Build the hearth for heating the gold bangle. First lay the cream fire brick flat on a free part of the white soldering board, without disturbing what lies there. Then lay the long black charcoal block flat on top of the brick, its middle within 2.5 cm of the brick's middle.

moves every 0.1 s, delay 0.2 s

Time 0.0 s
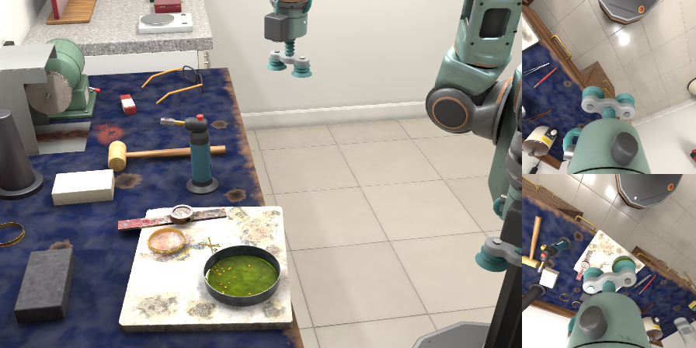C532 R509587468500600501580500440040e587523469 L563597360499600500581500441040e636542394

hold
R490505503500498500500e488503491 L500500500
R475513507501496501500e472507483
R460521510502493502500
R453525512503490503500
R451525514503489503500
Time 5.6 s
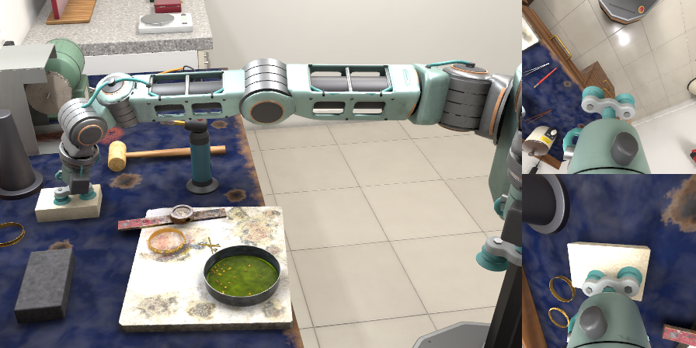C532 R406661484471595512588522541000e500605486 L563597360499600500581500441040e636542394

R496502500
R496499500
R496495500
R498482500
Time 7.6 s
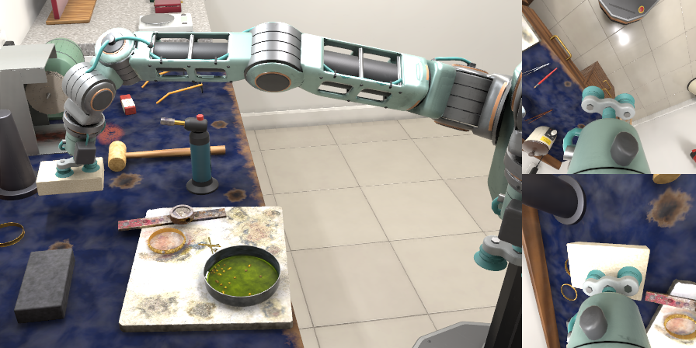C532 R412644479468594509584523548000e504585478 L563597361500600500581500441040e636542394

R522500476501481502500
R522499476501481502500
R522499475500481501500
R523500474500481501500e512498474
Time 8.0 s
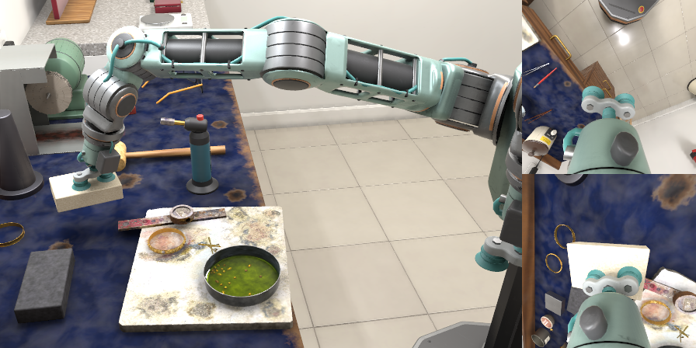C532 R422643469467594501569523569000e511578461 L563597361500600500581500441040e636542394

R522500475500480502500e512499474
R522500475500480502500
R523499474500481502500
R524499475500481502500
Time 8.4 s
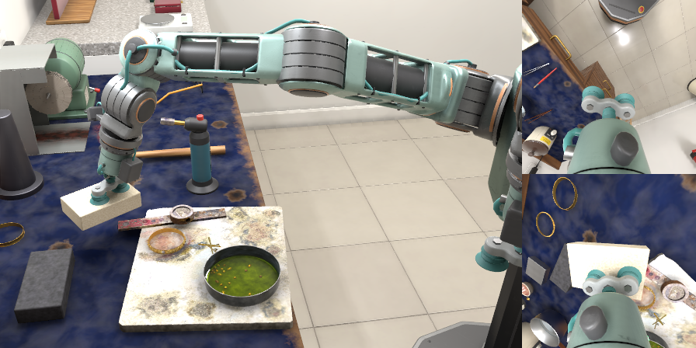C532 R432643457469595492544522587000e519576448 L563597360500600500581500441040e636542394

R523499475499481502500e514489486
R523501475499481501500
R522501475499481501500e512490491
R523502474499480502500e512490491
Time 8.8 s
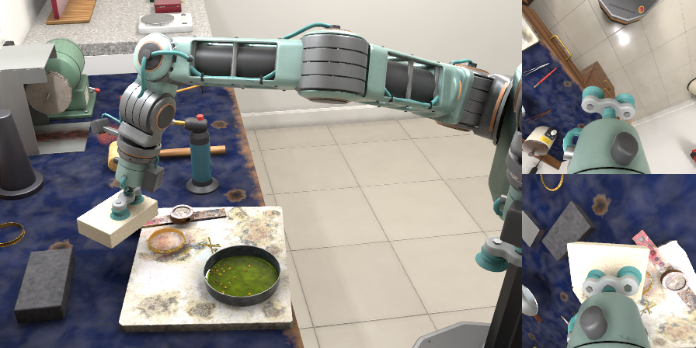C532 R441643448471595485522522595000e524575442 L563597360500600500581500441040e636542394

R522503474499481502500e511489493
R522506476499481502500e510492493
R522509477499482501500
R521516477499483501500
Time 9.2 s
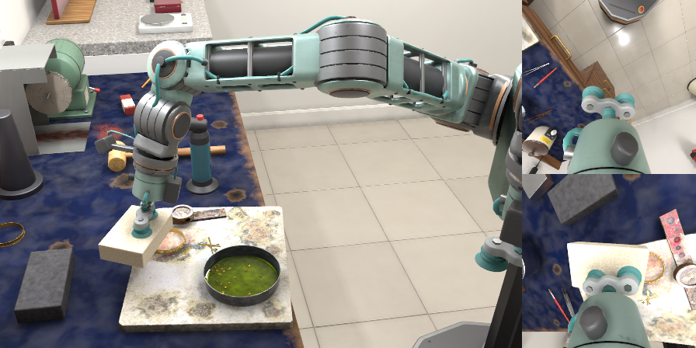C532 R451645436478595477492521597000e530570438 L563597360500600500581500441040e636542394

R518521480499487501500
R512523487497492501500
R506521494
R501516498
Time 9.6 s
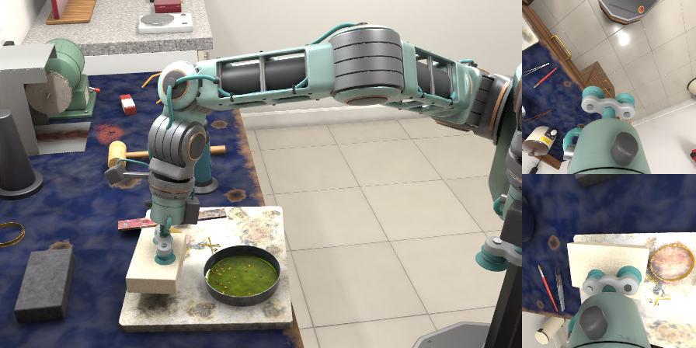C532 R459652427483595474471521593000e534574432 L563597360500600500581500441040e636542394

R500511500
R500506501
R500506501
hold
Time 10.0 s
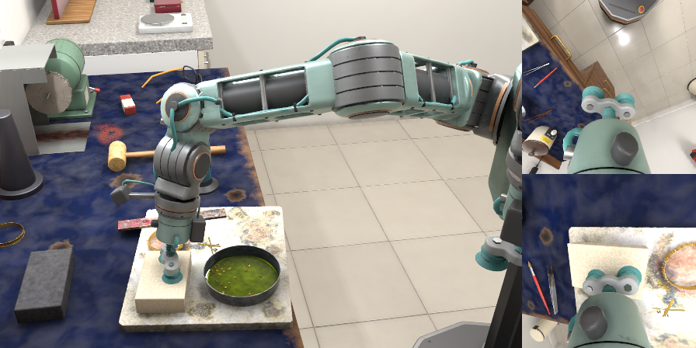C532 R460657426484595473470521593000e533576431 L563597360499600500581500441040e636542394

hold
R499501500497501500530
R499495500
R497482501
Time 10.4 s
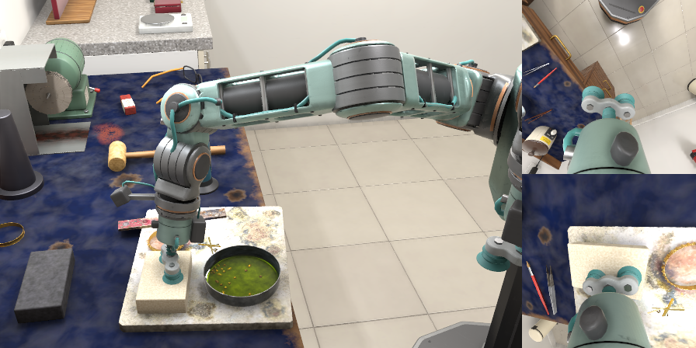C532 R460657426484595474470520593000e533576431 L563597360499600500581500441040e636542394

R494468501
R482463502498502502500
R467466504499504502500
R453475506499504502500
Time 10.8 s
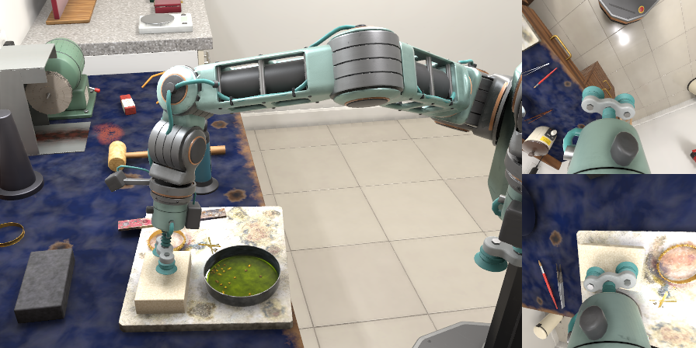C532 R458649426484595472471522593040e533572434 L563597361500600500581500441040e636542394

R446487506499504502500
R443496505499505502500
R445501504500504502500
R452504504500504503500e460546556
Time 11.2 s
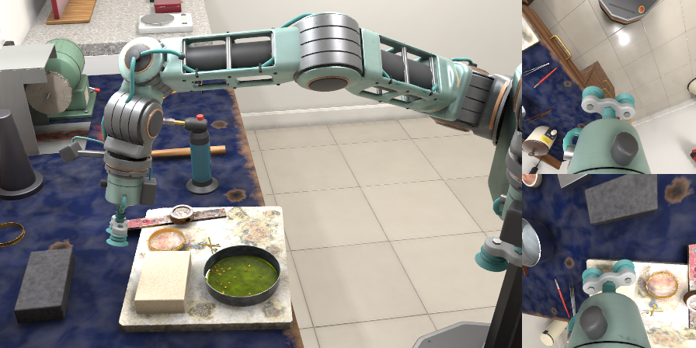C532 R436640428480594473477522595040e517575453 L563597360499600500581500441040e636542394

R458505505499504504500e473545541
R464506503499504503500e484542523
R472513503e491536508
R481522502 L501500499
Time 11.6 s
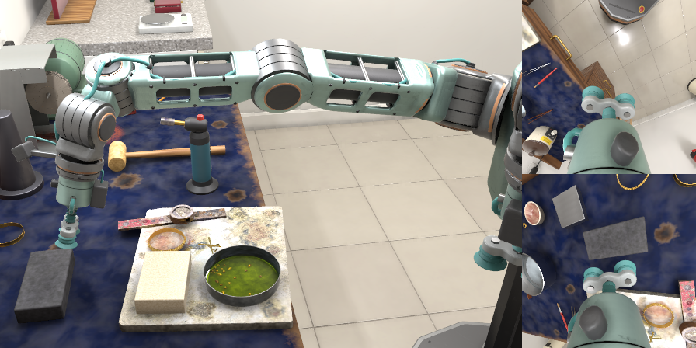C532 R420642430476594474480521596040e505590469 L563597361500600499581500441040e636542394

R490519500500501500500
R496509500
hold
hold
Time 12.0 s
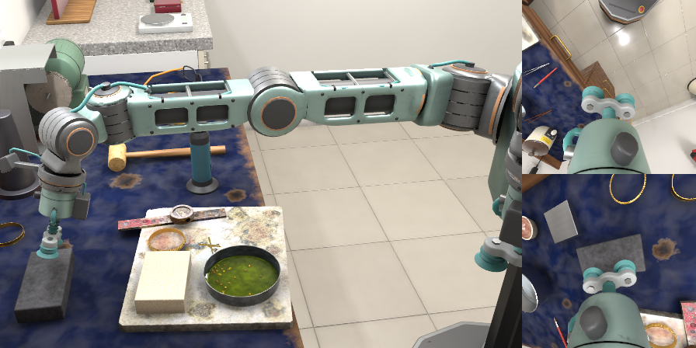C532 R413648431475593475482522596040e503602471 L563597360500600500581500441040e636542393

hold
R500501499 L500500500
R500506500
R500515502
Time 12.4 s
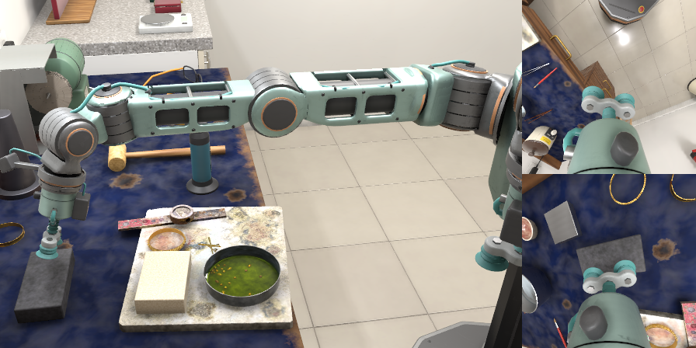C532 R413648431475593475482521596040e503602471 L563597360500600500581500441040e636542393

R499524503
R498528502
R498526500
R499519499
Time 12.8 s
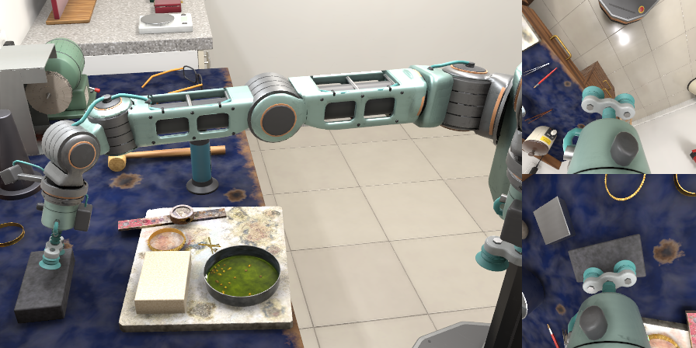C532 R413657432475593475482521596040e502606471 L563597361500600500581500441040e636542393

R500513499
hold
R499506500
R499505500
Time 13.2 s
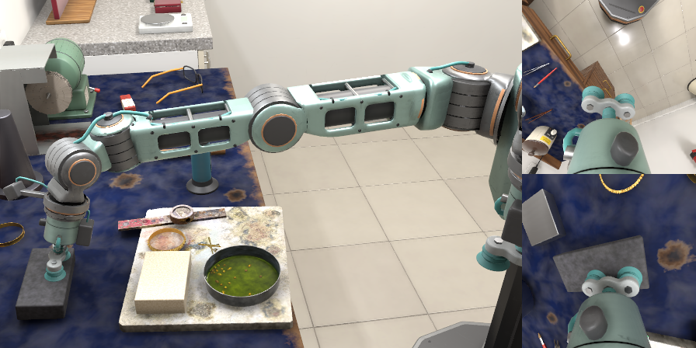C532 R413661432475593475482521596040e502609470 L563597360499600500581500441040e636542393

hold
hold
hold
R499504500499500500460
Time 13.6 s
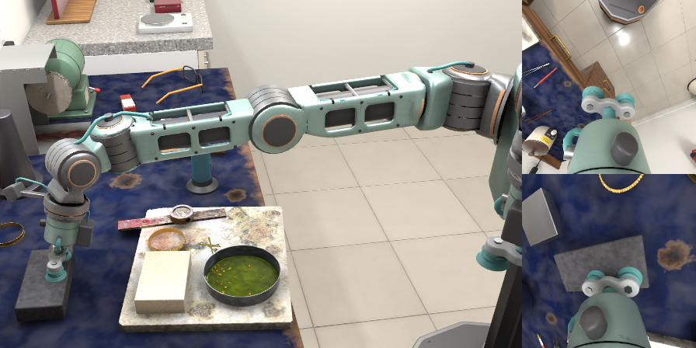C532 R413662432475594475482520596040e502610470 L563597361499600500581500441040e636542393

hold
hold
hold
hold
hold
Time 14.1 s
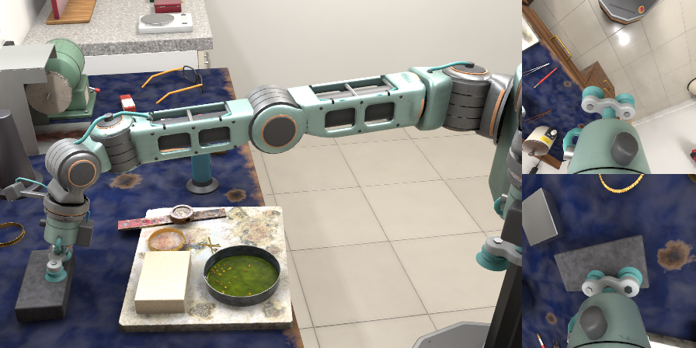C532 R413662432475594475482520596000e502610470 L563597361499600500581500441040e636542393

R498502500
R498500499
R498494499
R498484500
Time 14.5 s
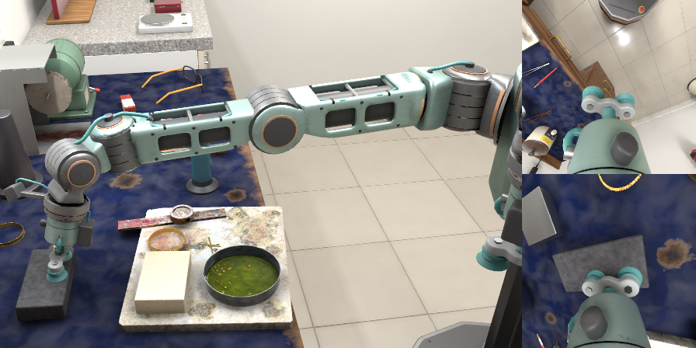C532 R413662432476594476482520596000e503610470 L563597361499600500581500441040e636542394

R500473501
R502465502498500502500e500479507
R503463502
R504465503
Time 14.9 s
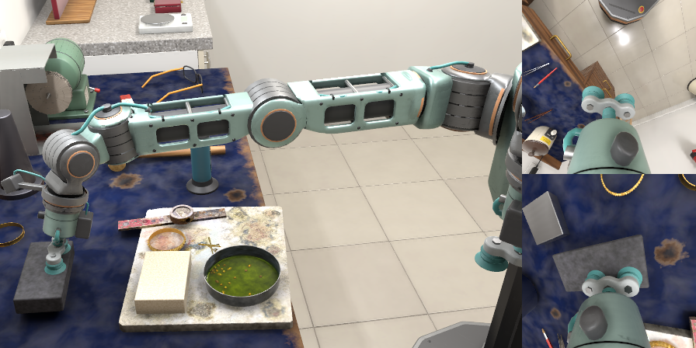C532 R413656432476594476483520596000e502606470 L563597360500600500581500441040e636542394

R503473502
R501486502
hold
R497500500
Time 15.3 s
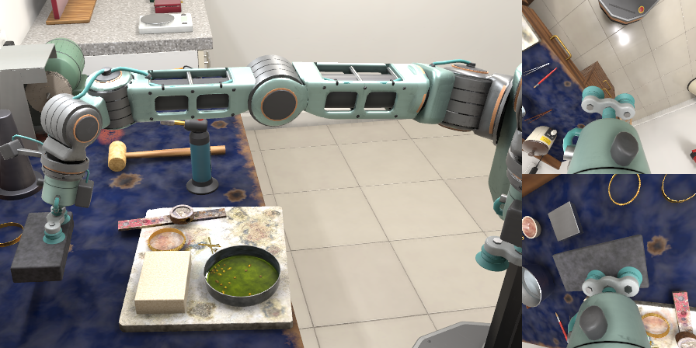C532 R415642433475594476483520596000e503597472 L563597360500600500581500441040e636542394

R497500499497500502500
hold
hold
hold
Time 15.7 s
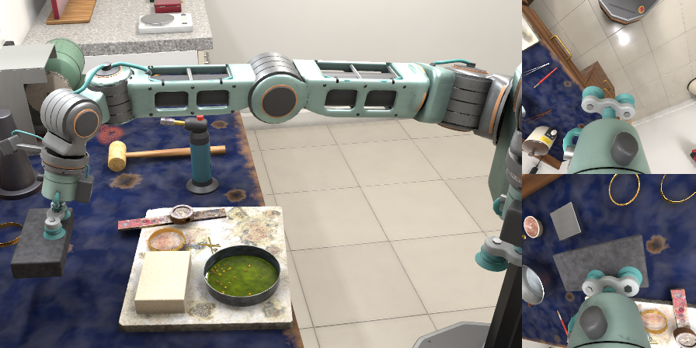C532 R415641433475594475483521596000e503596472 L563597360500600500581500441040e636542394

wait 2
Re500497500
Re501492498
R499500499e503486497
R510500497e510466491
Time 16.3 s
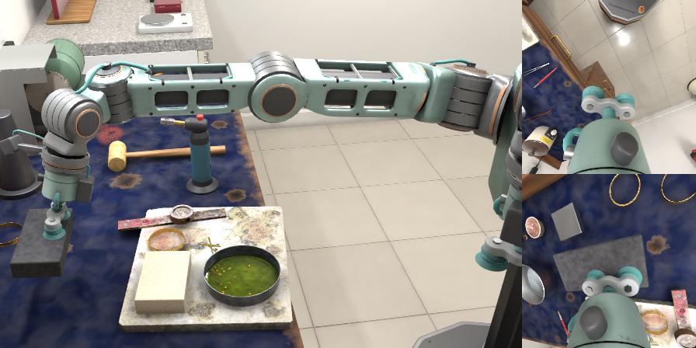C532 R415641433475593475482521596000e503595472 L563597360499600500581500441040e636542394

R524500496498501501500e520446481
R538498497498503500500e530436471
R547497497499504499500e536441468
R550499497500504498500e538451470
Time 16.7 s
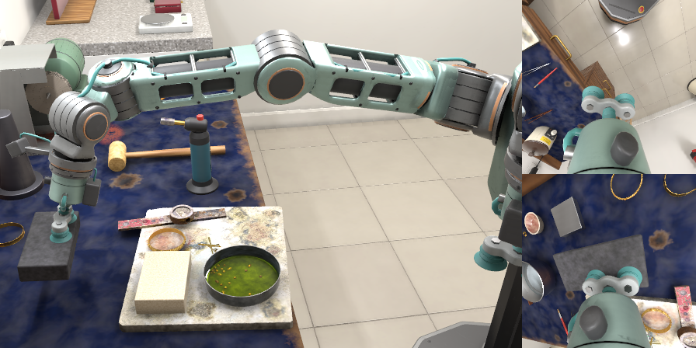C532 R422642432475593474483522596000e511576465 L563597361500600500581500441040e636542394

R551502497500505498500e538460472
R550505496499505498500e536469475
R551507495499504498500e536474476 L500500500
R546510496499503499500e530482480
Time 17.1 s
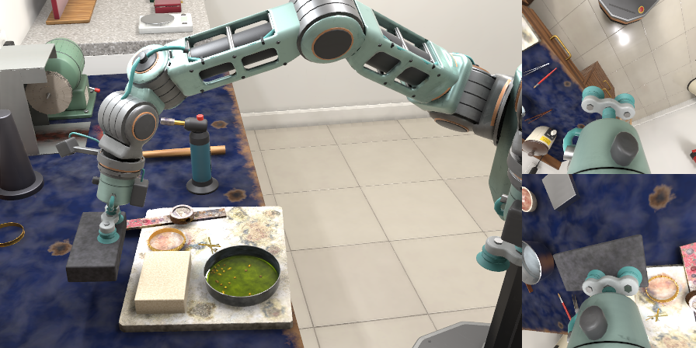C532 R439641431475594476490522597000e523562456 L563597360500600500581500441040e636542394

R539513496499502499500e524488483
R527515497e515496487
R515515498e507501492
R506514499499500501500e500504496
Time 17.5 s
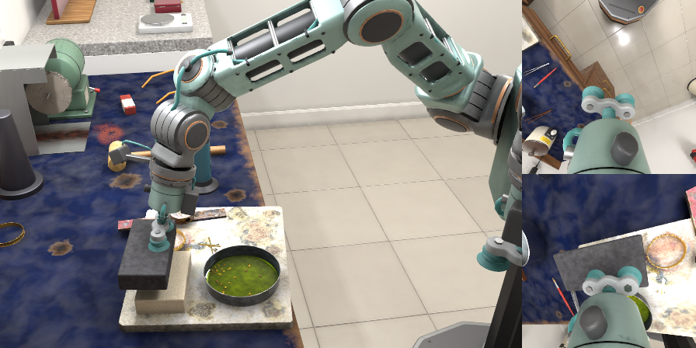C532 R458644429477595477496522597000e536554447 L563597360499600500581500441040e636542394

R501511499e498504497
R500506500e498502498
Re499501500
hold
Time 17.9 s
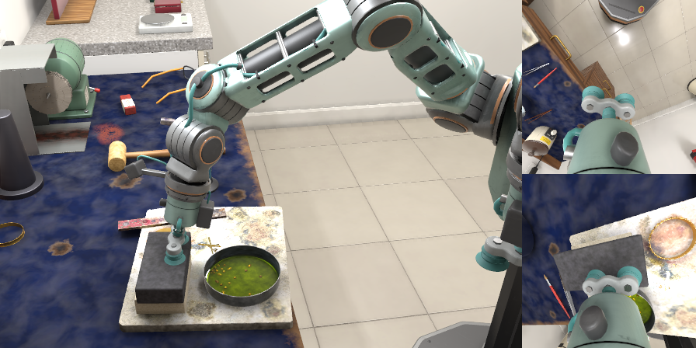C532 R462650429477595478496522598000e537555444 L563597360500600500581500441040e636542394

hold
R499500500498500502530
R499495500500500500500
R500484500
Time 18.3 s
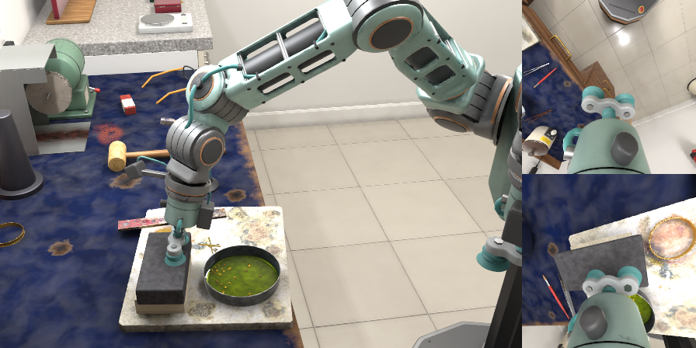C532 R463650429477595478496521598000e537555444 L563597360499600500581500441040e636542394

R501472501
R505460503
R510453505
R517451509
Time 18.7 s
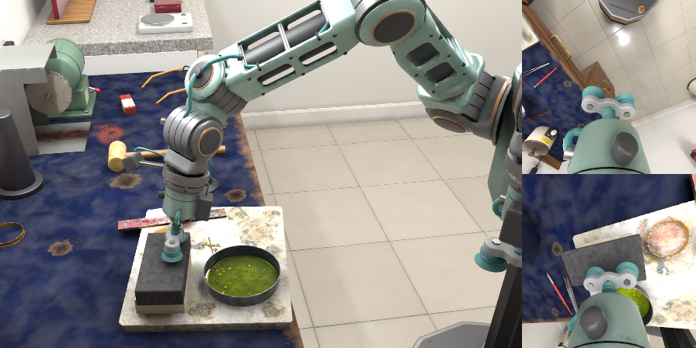C532 R462644429478595479496521598040e540552445 L563597360500600500581500441040e636542394

R523454512
R527461513
R526471513
R516484508
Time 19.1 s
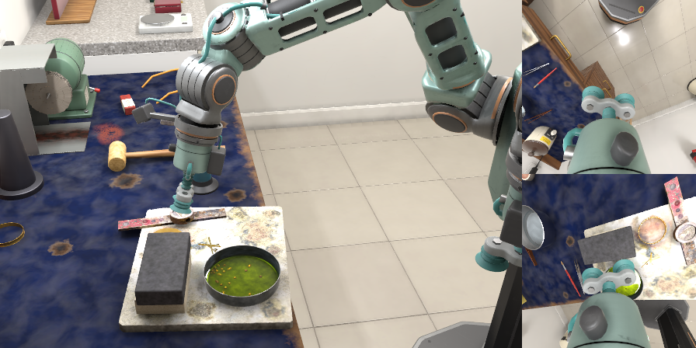C532 R469624432477595478496521598040e550541450 L563597360500600500581500441040e636542394

R506494503
hold
hold
hold
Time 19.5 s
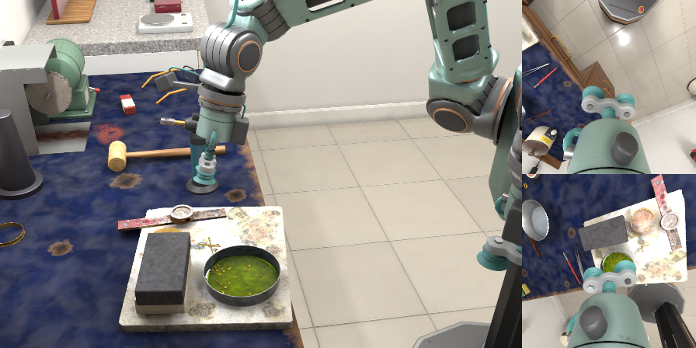C532 R476616435477595478496521598040e559536452 L563597360499600500581500441040e636542394

hold
hold
hold
hold
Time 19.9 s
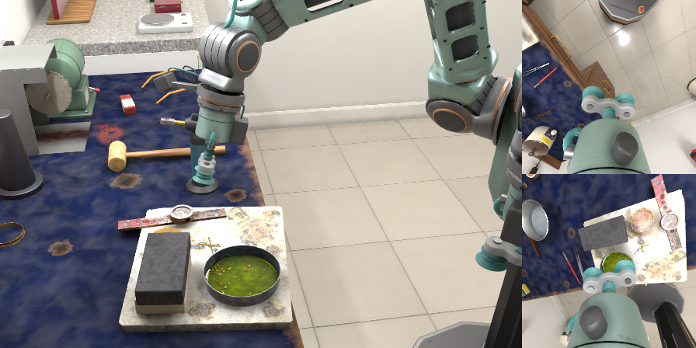C532 R476616435477595478496521598040e559536452 L563597360499600500581500441040e636542394

hold
hold
hold
hold
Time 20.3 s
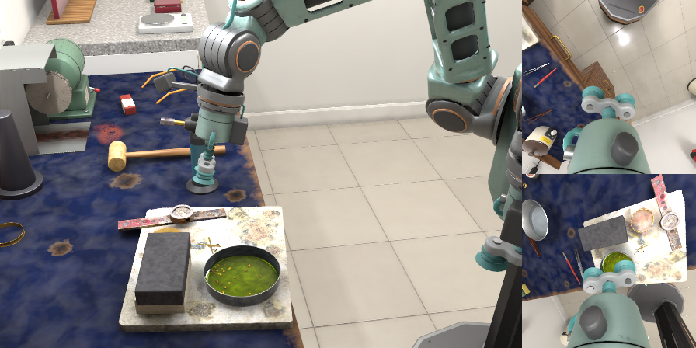C532 R476616435478595478496521598040e559536452 L563597360500600500581500441040e636542394

hold
hold
hold
hold
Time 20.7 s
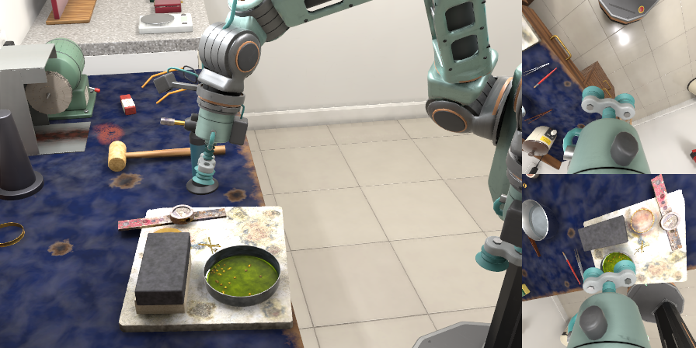C532 R476616435478595478496521598040e559536452 L563597360500600500581500441040e636542394

done
